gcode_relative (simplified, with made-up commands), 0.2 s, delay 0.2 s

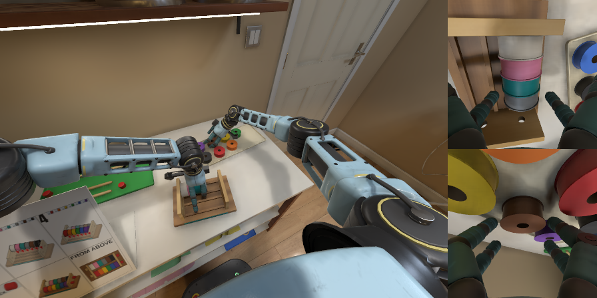R 674 -206 820, 36 50 -79, -81 59 0, 64, tips 18 -40 131, 19 40 131, -19 39 131, -19 -40 131. L 430 -64 847, 14 -3 -99, 97 -19 14, 112, tips 19 92 116, 19 -95 112, -19 -42 131, -19 42 131. Base. Camera 127 -35 1362, 61 -28 -74, -41 -91 0

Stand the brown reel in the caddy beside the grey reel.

T1 G91 G1 X-0.3 Y-0.1 Z1.0 A0.0 B0.0 C0.0 S51.5
T1 M100 (thumb) 0.0 1.0 0.0
T1 M100 (index) 0.0 -0.8 0.0
T1 M100 (middle) 0.0 -1.3 0.0
T1 M100 (ring) 0.0 1.3 0.0
T2 G91 G1 X8.5 Y1.7 Z25.7 A-4.6 B-0.5 C4.3 S111.7
